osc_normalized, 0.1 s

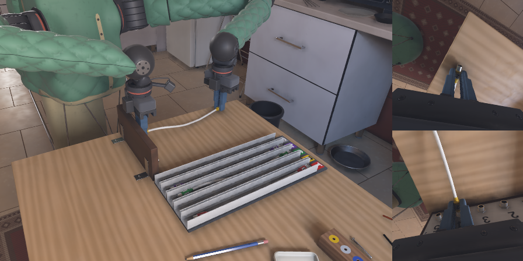R 632 -116 42, 0 -1 -100, 98 -22 0, 11. L 651 190 19, 0 0 -100, 100 7 0, 11. Camera 1296 -544 565, -60 58 -55, 69 73 2

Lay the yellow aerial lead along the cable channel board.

[0.009, 0.031, 0.006, 0.000, 0.000, 0.000, 1.00, 0.008, 0.033, 0.049, 0.001, 0.003, -0.007, 1.00]
